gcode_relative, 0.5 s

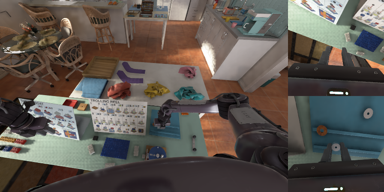R 407 -181 57, 1 0 -100, -8 -100 0, 22. L 370 451 322, 0 0 -100, 4 -100 0, 31. Base. Camera 130 -9 853, 60 -9 -79, -15 -99 0

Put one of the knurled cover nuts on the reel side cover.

T1 G91 G1 X-48.7 Y20.1 Z46.3 A-0.4 B0.0 C47.2 S17.9
